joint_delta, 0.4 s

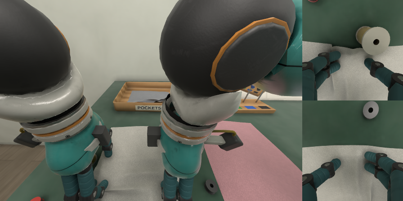R joints 66 33 -74 121 57 -93 -84, 308 -28 20, 11 2 -99, -99 -4 -11, 42, tips 0 -30 145, 12 29 147, -12 29 147. L joints 91 49 -105 131 -117 65 110, 302 116 20, 10 -1 -99, 99 4 10, 42, tips 0 30 146, 12 -29 146, -12 -30 147. Torso joints 482. Base. Head 3 32. Camera 198 5 260, 85 5 -53, 5 -100 0

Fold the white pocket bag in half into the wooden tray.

R501500499495500502496503t500500500i500503501m500502500 L500500500497500499497503t500500500i500497501m500499501 B500500500
